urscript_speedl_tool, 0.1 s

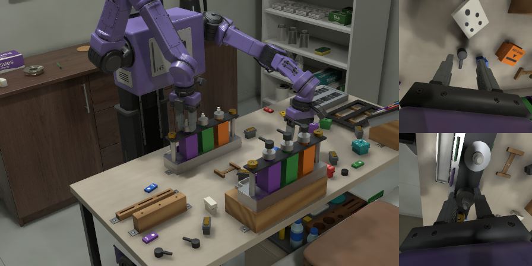R -78 774 1500, 0 100 0, 88 0 -48, 35. L 295 864 1526, -15 98 -9, -85 -18 -50, 48. Base. Camera 926, -2 47 88, 100 5 0

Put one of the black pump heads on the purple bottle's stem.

speedl(in_tool([0.000, 0.000, 0.000, 0.00, 0.00, 0.03]), a=5) # right
rq_move(255) # right
speedl(in_tool([0.000, 0.000, 0.000, 0.00, 0.00, 0.00]), a=5) # left
rq_move(124) # left
set_base([0.000, 0.000, 0.00])
